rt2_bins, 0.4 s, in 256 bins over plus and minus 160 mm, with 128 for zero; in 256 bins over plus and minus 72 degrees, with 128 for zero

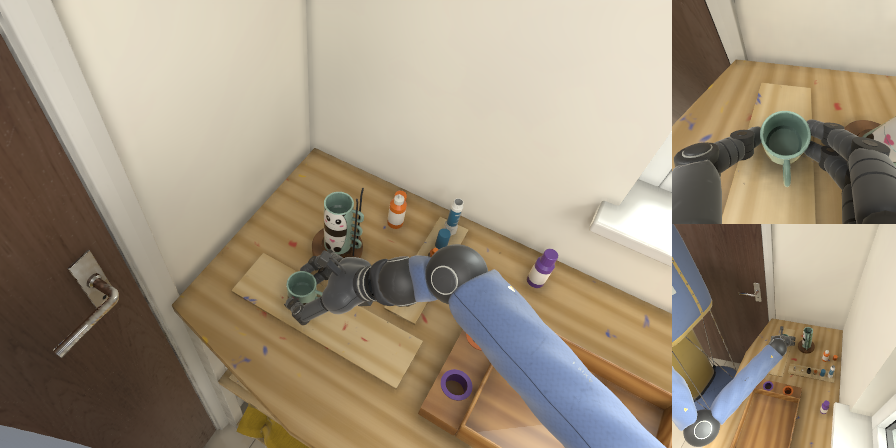R 570 245 51, -12 70 -70, 98 18 0, 50, tips 0 -37 177, 15 36 178, -15 37 178. Camera 187 -120 971, 48 36 -80, 62 -78 2

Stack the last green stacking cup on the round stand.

0 135 131 186 128 128 128 196 128 128 128 128 128 128 128 128 128
